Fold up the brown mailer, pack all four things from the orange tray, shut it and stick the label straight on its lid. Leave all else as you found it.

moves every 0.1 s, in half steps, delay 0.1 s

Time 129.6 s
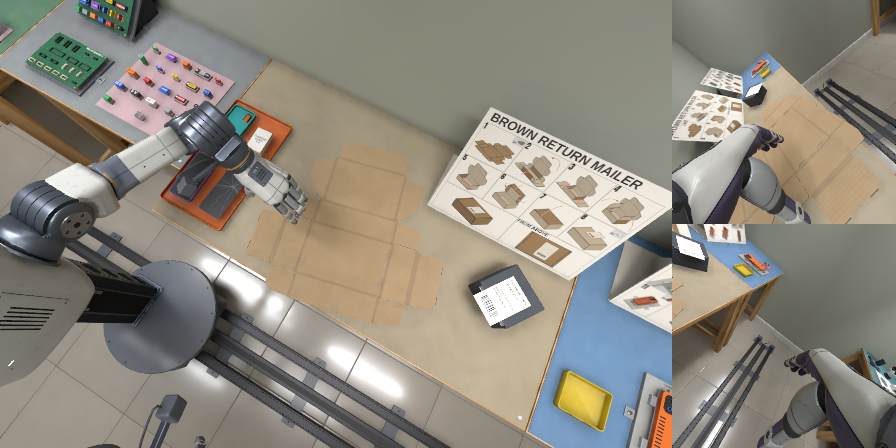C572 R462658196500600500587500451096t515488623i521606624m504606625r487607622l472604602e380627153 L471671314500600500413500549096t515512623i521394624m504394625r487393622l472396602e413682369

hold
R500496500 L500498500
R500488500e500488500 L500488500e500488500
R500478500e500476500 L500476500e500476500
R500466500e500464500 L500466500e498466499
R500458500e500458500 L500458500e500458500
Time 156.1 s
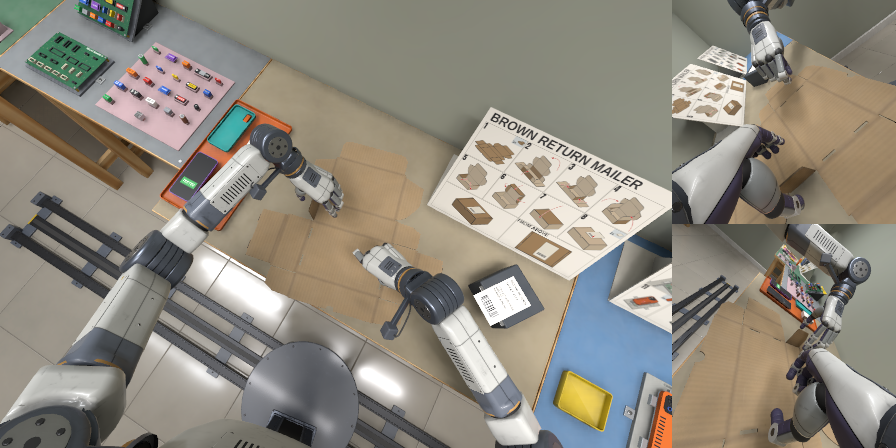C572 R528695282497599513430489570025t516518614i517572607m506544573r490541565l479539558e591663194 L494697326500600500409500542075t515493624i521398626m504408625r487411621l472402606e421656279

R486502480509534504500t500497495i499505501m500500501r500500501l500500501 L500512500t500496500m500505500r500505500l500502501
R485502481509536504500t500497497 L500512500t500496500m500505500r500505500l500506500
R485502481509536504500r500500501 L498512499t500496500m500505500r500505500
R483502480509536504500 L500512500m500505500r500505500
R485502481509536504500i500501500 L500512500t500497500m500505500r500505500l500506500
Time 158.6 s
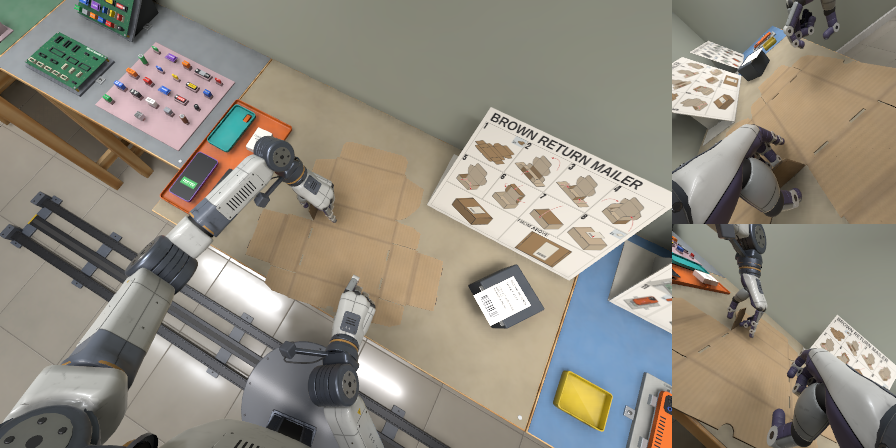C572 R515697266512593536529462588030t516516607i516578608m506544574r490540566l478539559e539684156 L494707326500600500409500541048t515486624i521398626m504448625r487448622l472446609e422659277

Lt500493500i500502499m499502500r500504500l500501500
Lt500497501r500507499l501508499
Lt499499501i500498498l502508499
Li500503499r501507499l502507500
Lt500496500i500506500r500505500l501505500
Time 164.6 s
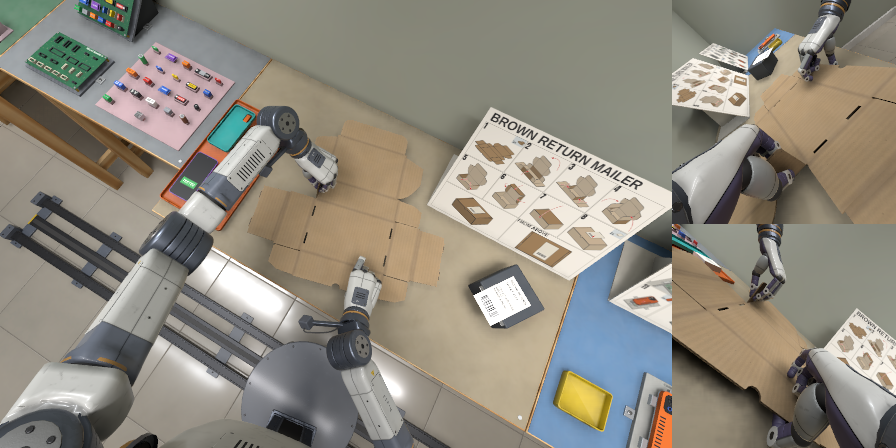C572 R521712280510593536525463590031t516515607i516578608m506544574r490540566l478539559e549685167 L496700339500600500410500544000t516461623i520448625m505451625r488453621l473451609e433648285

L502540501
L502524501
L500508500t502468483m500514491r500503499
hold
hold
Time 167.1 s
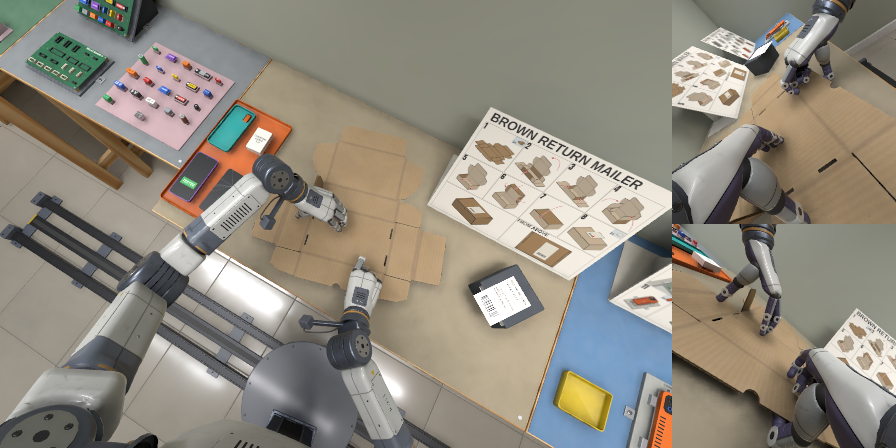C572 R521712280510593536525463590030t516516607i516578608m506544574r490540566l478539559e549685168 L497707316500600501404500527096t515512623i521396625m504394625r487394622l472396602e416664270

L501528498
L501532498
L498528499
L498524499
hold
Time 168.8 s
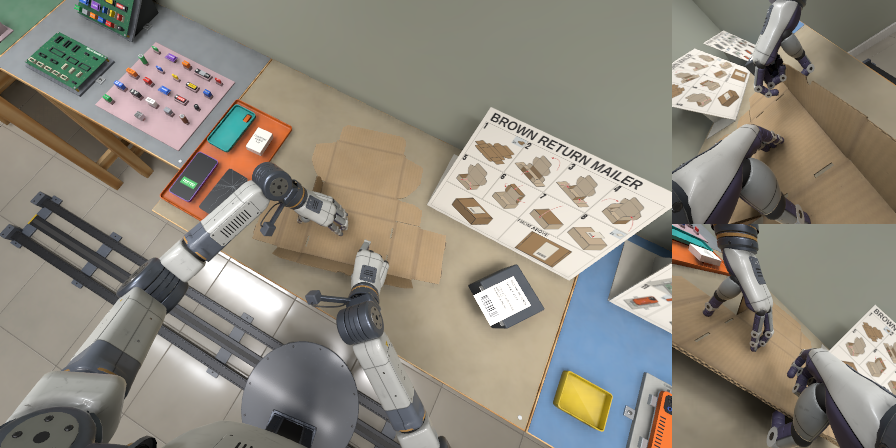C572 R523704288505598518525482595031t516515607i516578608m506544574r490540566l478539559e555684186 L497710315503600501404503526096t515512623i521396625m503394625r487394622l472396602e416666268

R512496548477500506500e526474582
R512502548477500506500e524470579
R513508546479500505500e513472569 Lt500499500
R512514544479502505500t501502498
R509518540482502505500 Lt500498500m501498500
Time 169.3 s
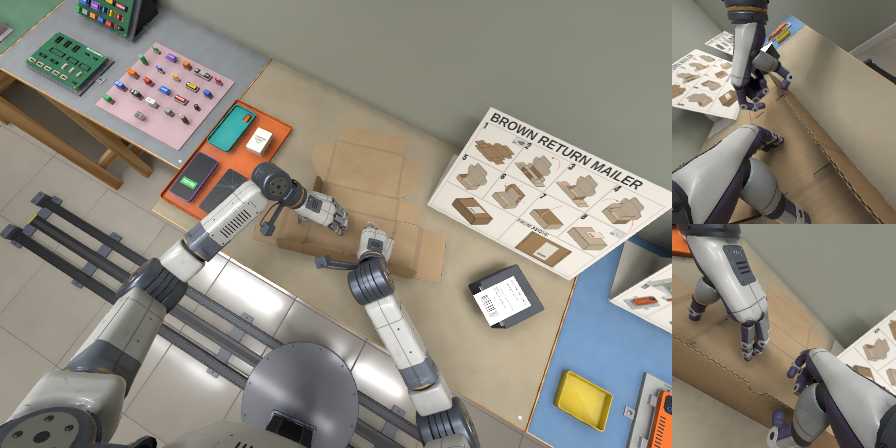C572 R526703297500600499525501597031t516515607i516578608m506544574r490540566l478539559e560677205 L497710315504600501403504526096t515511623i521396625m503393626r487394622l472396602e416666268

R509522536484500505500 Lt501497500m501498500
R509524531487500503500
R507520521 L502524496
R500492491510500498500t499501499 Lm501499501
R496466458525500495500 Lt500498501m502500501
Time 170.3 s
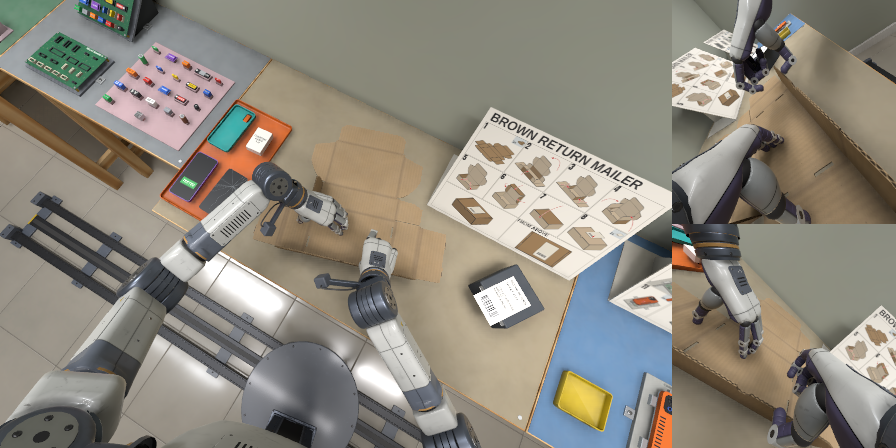C572 R527695289503599513523487597029t516517606i516578608m506544574r490540566l478539559e564679194 L497710315503600501403503526096t516510623i521396625m503393625r487394622l472396602e416666268

R526490484508468502500 Lm502500501
R521498490508464502500
R520498492508464502500 Lt499497500
R520498492508464502500
R520500492508464502500
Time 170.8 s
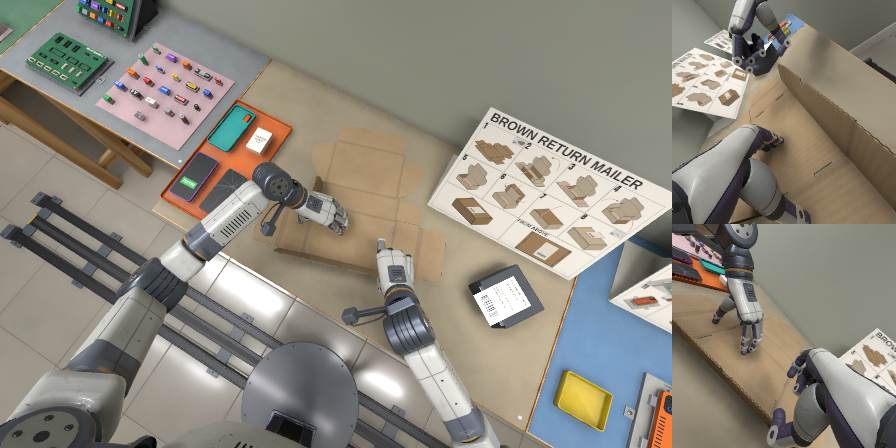C572 R533691284497598522496478597030t516516607i516578608m506544574r490540566l478539559e580673184 L497710315503600501403503525096t516511623i521396625m504393625r487394622l472396602e416666268

R520500492507464504500
R520500492507464504500 Lt498497501
R521500490508464502500
R520500492508464502500 Lm502501502
R520500492505464503500
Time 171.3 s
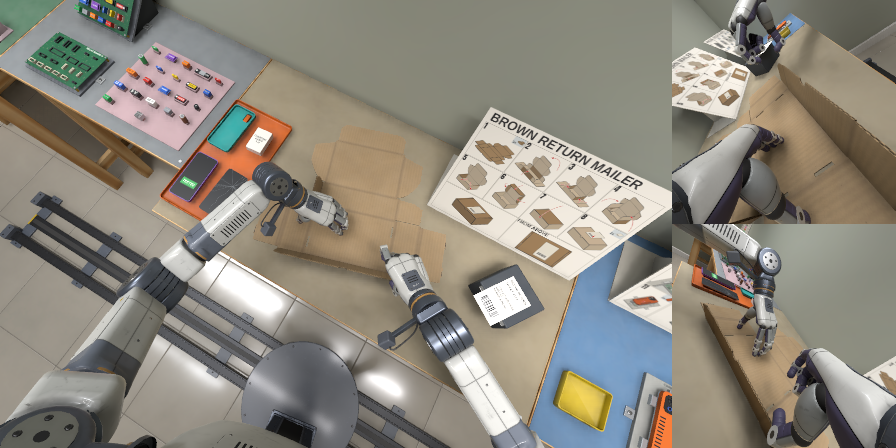C572 R537690281488596527464470589030t516516607i516578608m506544574r490540566l478539559e597660178 L497710315503600501403503525096t516510623i521396625m504393625r487394622l472396602e416666268

R519500494505466503500
R513500495505478503500
hold
R501502503 Lt498497500
hold
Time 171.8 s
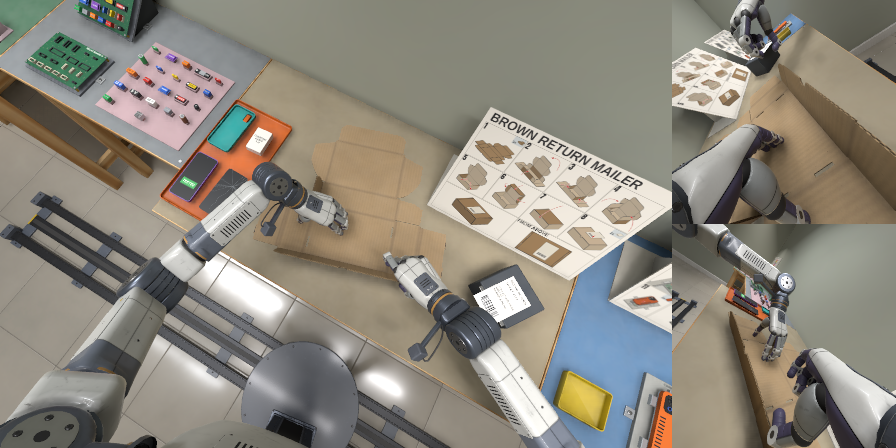C572 R541690279480594529446465576030t516516607i516578608m506544574r490540566l478539559e606648178 L497710315503600501403503525096t516510623i521396625m504394625r487394622l472396602e416666268

hold
Lm502501501
hold
hold
hold
hold
hold
hold
Lm502502501
hold
hold
Lm502502502
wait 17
Lm502503502
hold
hold
hold
hold
hold
hold
hold
hold
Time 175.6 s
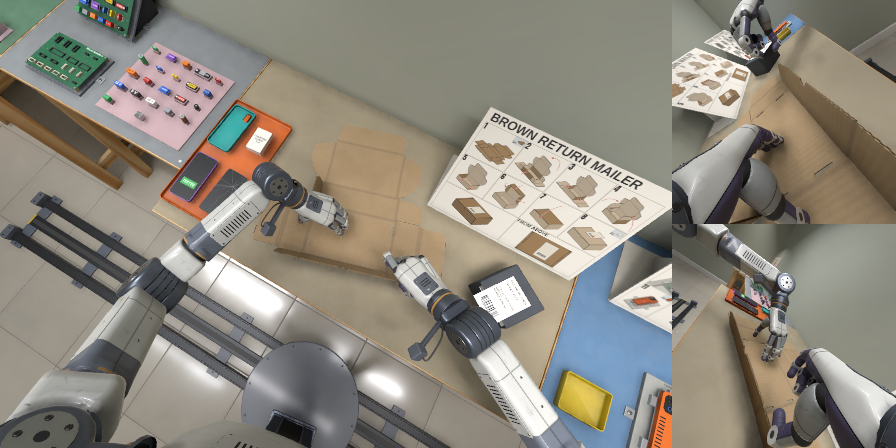C572 R541690280480594528446465577030t516516607i516578608m506544574r490540566l478539559e606649178 L497710315503600501403503525096t515510622i521396625m504394625r487394622l472396602e416666268

hold
hold
hold
hold
hold
hold
hold
hold
hold
hold
Lm501503502
hold
hold
hold
hold
Lt499498501
hold
hold
Lm502502501
hold
hold
hold
Lt500498500
hold
hold
Lm502502502
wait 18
Lm502501501
hold
hold
Lt499498501
hold
hold
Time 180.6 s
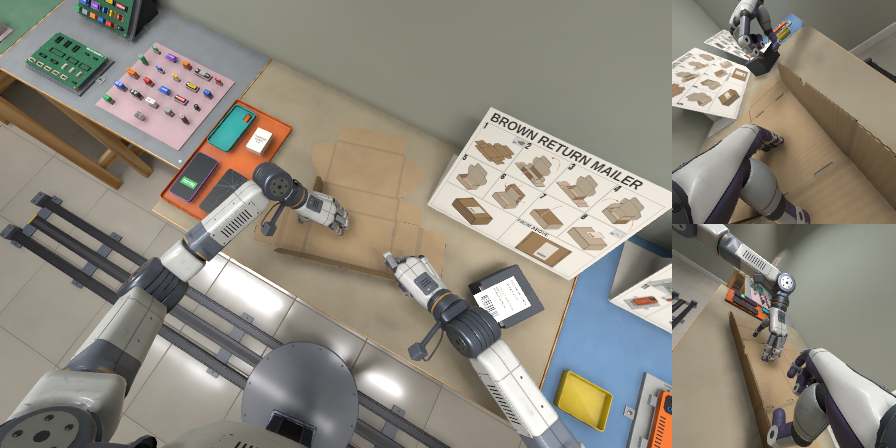C572 R541690280480594528446465577030t516516607i516578608m506544574r490540566l478539559e606649178 L497710315503600501403503526096t515510623i521396625m504394625r487394622l472396602e416666268

Lm501501502
Lt499498500
R501504503
R504528502500498500500
R504560500
R506578501500496500500
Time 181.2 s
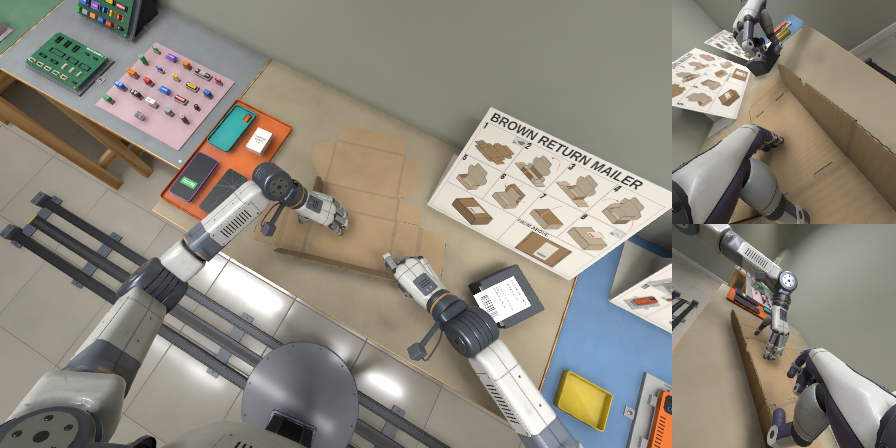C572 R541693279480594528445466576030t516516607i516578608m506544574r490540566l478539559e606649178 L497710315503600501403503525096t515510623i521396625m504393625r487394622l472396602e416666268

R509578504
R514546520499494502500 Lm502502501
R518508536497492501500
R514484545498482499500
R498482539500470500500
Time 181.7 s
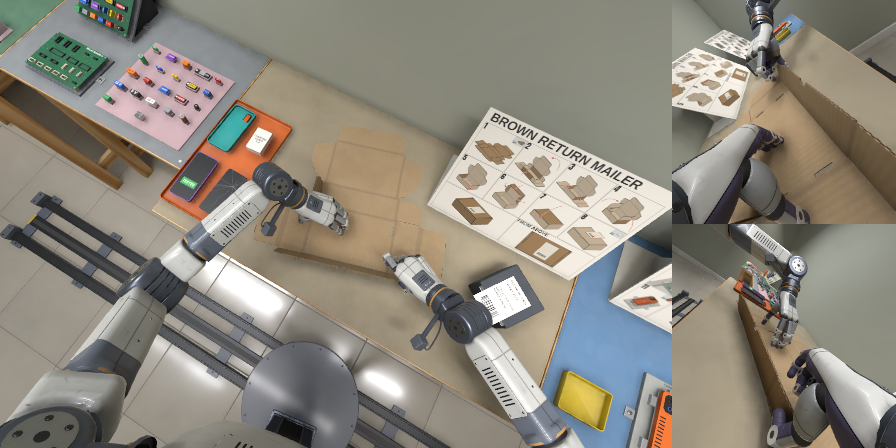C572 R544704284478594526441466573030t516516607i516578608m506544574r490540566l478539559e605650182 L497710315503600501403503525096t515510623i521396625m504394625r487394622l472396602e416666268

R487482536500464500500t499499501
R478484531500462500500t499499500
R469488527500460500500 Lt500498501m502501502
R461492521500460500500
R458496513500462500500
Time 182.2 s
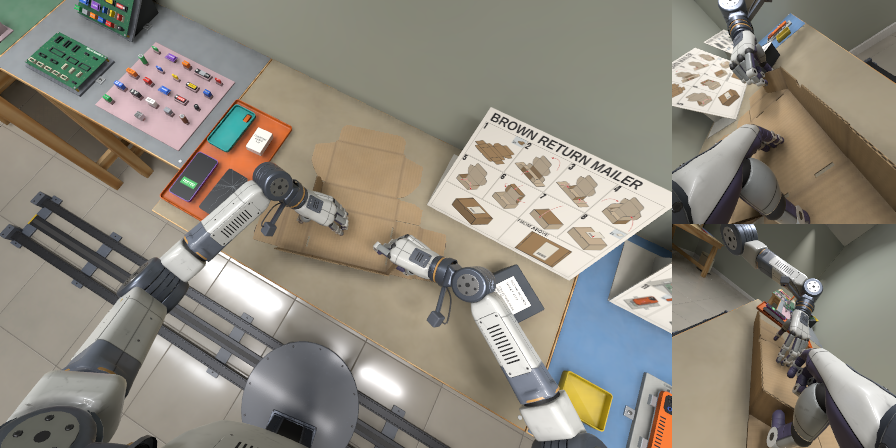C572 R538700291471594518420466549032t516515607i516578608m506544574r490540566l478539559e601651196 L497710315503600501403503525096t515510623i521396625m504394625r487394622l472396602e416666268

R456500507500462500500t500501500 Lt500498500
R456504498500464500500
R454508489498464499500t500501499
R458512481498470499500t500501499
R463514480500480500500e488504516
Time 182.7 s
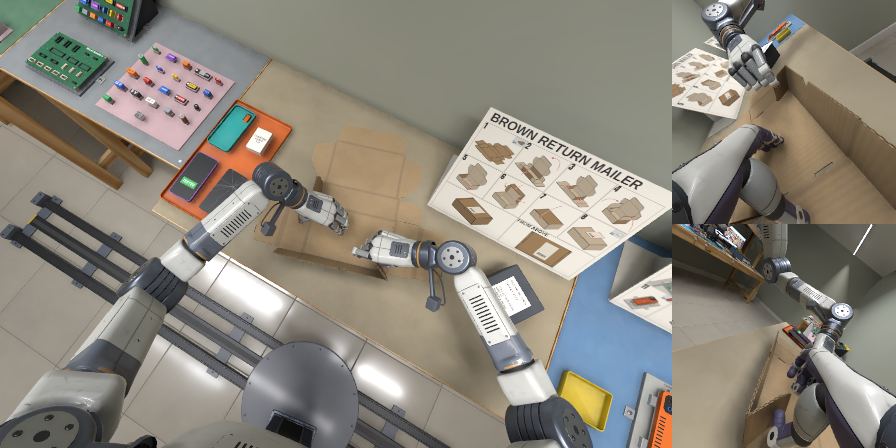C572 R526700290467594508408466520031t516516607i516578608m506544574r490540566l478539559e594653209 L497710315503600501403503525096t515510623i521396625m504393625r487394622l472396602e416666268

R483488489499490502500e504492506
R504452506499500502500
R531438524499504497500 Lm501501501
R547448536497506492500t501500500
R564474552496506489500
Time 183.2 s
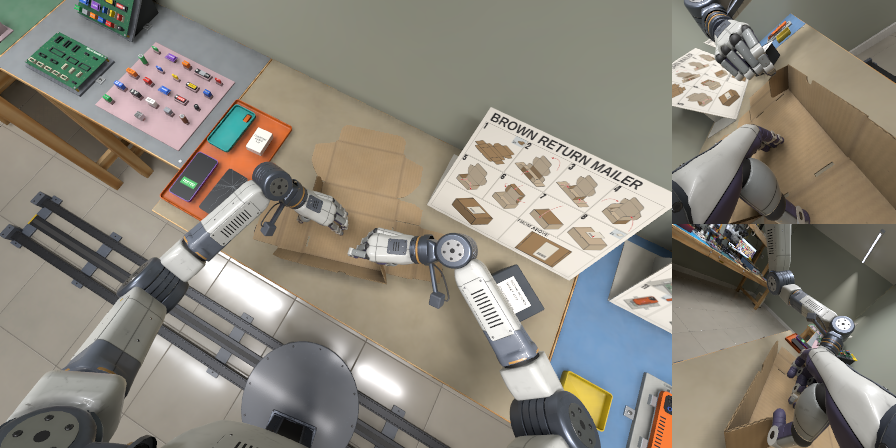C572 R526692290468594506407467515030t515516607i516578608m506544574r490540566l478539559e595650212 L497710315503600501403503526096t515510623i521396625m504393625r487394622l472396602e416666268

R577498560496506485500t500499500
R585510567495506482500
R586512569495506482500e487466549
R582520569496510485500e480470550
R579526575497516487500e470476552
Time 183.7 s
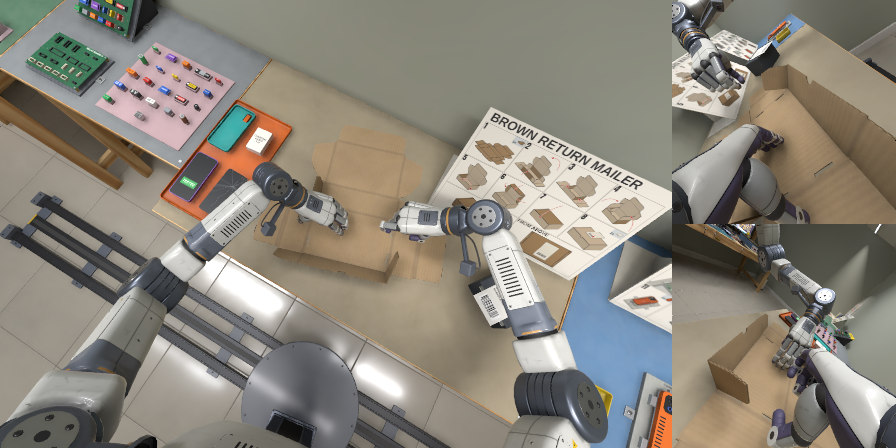C572 R548692306481598504404481522030t516516607i516578608m506544574r490540566l478539559e594642222 L497710315503600501403503526096t515510623i521396625m504393625r487394622l472396602e416666268

R569538577500522491500
R563546580500528496500
R543560561499524497500
R523570540501514498500
R508564520501508498500
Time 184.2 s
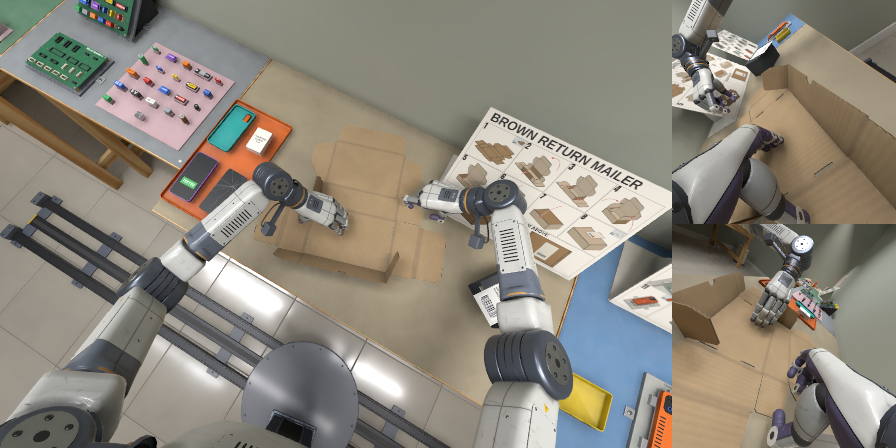C572 R563703323487599505410486540030t516516607i516578608m506544574r490540566l478539559e581638236 L497710315503600501403503526096t515510623i521396625m504394625r487394622l472396602e416666268

R502534510
hold
Lm502502501
hold
hold
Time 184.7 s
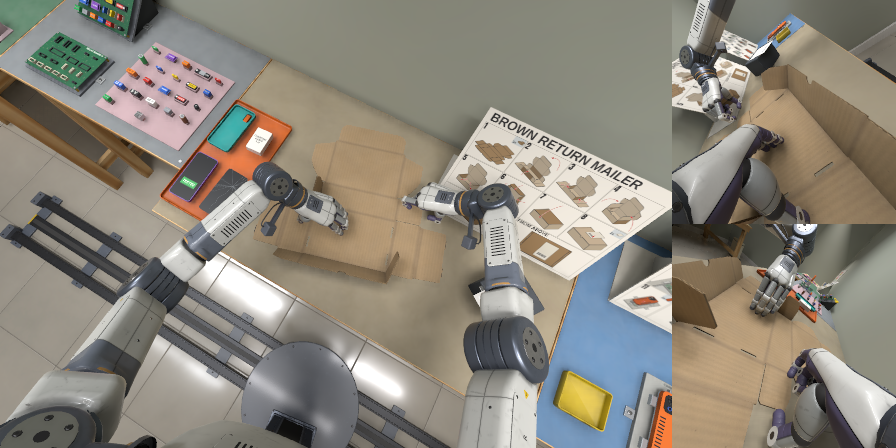C572 R564709324487599506410486542030t516516607i516578608m506544574r490540566l478539559e573638242 L497710315503600501403503526096t515510623i521396625m504394625r487394622l472396602e416666268

hold
R503506504
hold
L497524496
hold
Lm501502502
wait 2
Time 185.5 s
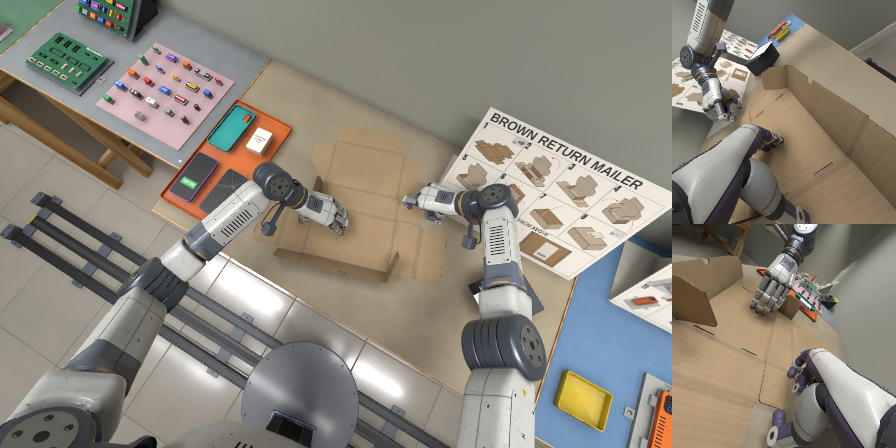C572 R564709325488599506410486542030t516516607i516578608m506544574r490540566l478539559e572638242 L497710315503600501403503526096t515510623i521396625m504394625r487394622l472396602e416666268

hold
hold
hold
hold
hold
hold
hold
hold
Lm502501502
hold
hold
hold
hold
hold
hold
Lm501502502
hold
hold
hold
hold
Lm501501501
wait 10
Lm501501501
hold
hold
hold
hold
Lm501502501
hold
hold
hold
hold
hold
hold
hold
R500514504
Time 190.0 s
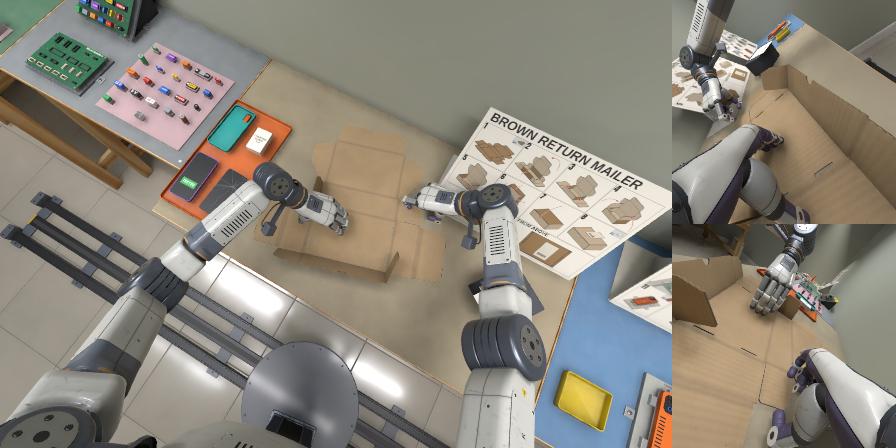C572 R564709325488599506410486542030t516516607i516578608m506544574r490540566l478539559e572638242 L497710315503600501403503526096t515510623i521396625m504393625r487394622l472396602e416666268

R496524503e449482535
R495518502e457486528
Lm501502502
hold
hold
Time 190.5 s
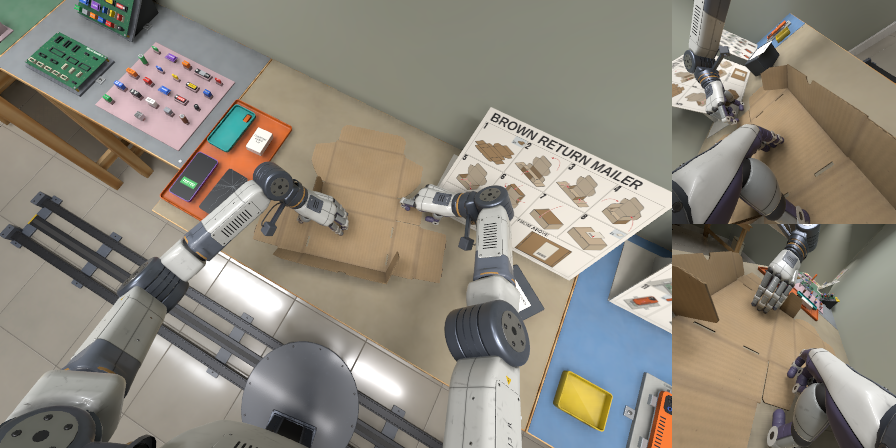C572 R563712325487599506410486542030t516516607i516578608m506544574r490540566l478539559e565635247 L497710315503600501403503526096t515510623i521396625m504393625r487394622l472396602e416666268

Lm502502502
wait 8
Lm501502502
hold
hold
Lt499498501
hold
hold
hold
hold
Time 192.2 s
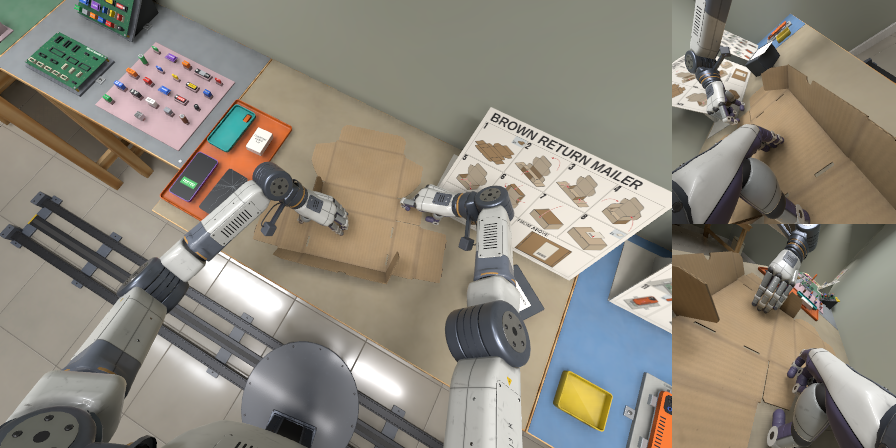C572 R563712325488599506410486542030t516516607i516578608m506544574r490540566l478539559e565635247 L497710315503600501403503526096t515510623i521396625m504394626r487394622l472396602e416666268

R501504503
hold
Lt500498500
hold
Lt500497500m501501501
hold
Lt500498500
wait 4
Lm502502501
hold
hold
Lm501503502
hold
hold
hold
Re494496504 L499524497
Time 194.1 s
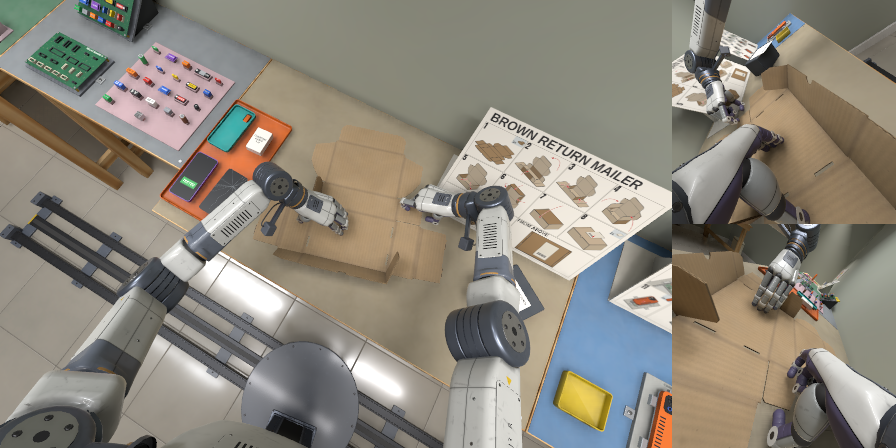C572 R563712325488599506410486542030t516516607i516578608m506544574r490540566l478539559e565635247 L497710315503600501403503526096t515510622i521396625m504393625r487394622l472396602e416666268

R504502500e487492509 L502524496 B500500501
R507502499e492492507 L504524496 B500500503
R511504501 L504524496498504508500 B500500504
R509504500e503500499 L504524496 B500500504
Re496498503
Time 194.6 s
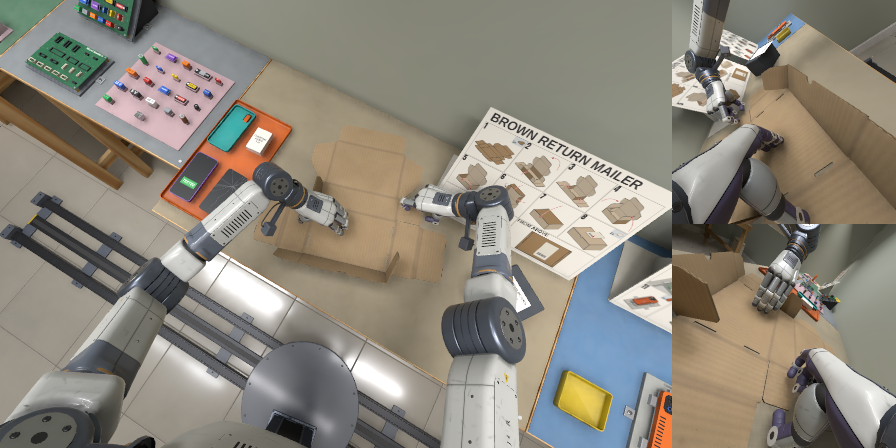C572 R563712325487599506410486542030t516516607i516578608m506544574r490540566l478539559e564635248 L497710315503600501403503526096t515510622i521396625m504393625r487394622l472396602e416666268

hold
hold
L501502503500500500500t500498501
hold
hold
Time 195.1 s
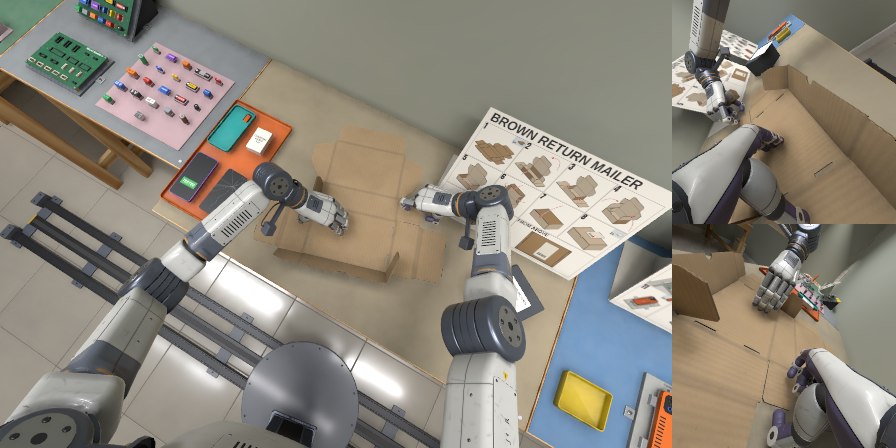C572 R563712325487599506410486541030t516516607i516578608m506544574r490540566l478539559e563634249 L497710315504600501403504525096t515510623i521396625m504394626r487394622l472396602e416666267

Lm499499499
Lm499498499
hold
hold
hold
